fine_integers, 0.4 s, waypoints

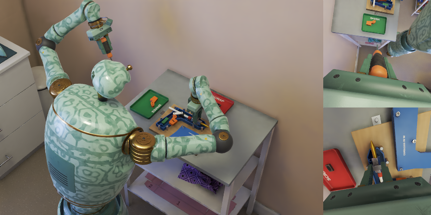R 534 -202 58, 1 0 -100, -100 -10 -1, 23. L 448 293 256, 0 -43 -90, -100 0 0, 31. Base. Camera -623 -1019 1514, 53 48 -70, 67 -75 0
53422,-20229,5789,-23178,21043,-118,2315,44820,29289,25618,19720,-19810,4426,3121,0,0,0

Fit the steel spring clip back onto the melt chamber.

53037,-20229,5819,-22453,20466,-1406,0,44776,29289,25659,19717,-19810,4435,0,3,-25,-12
